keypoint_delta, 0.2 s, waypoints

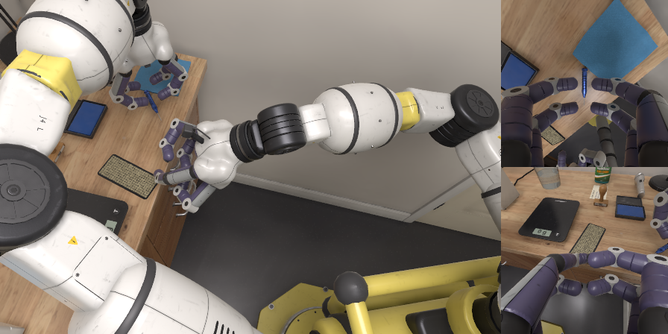R -148 784 371, -78 63 -2, -2 0 100, 0, tips 0 0 234, 29 18 173, -29 18 173, -29 -18 173. L -209 790 615, -1 100 0, 88 1 48, 26, tips 29 26 211, 29 -26 211, -29 -26 211, -29 26 211. Camera 839, 8 89 45, 100 -9 0

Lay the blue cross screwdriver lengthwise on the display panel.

R500500500t500499499i500500500m500500501r500500500 L499500500505500502497500498t500500500i500500500m500500500r500500500
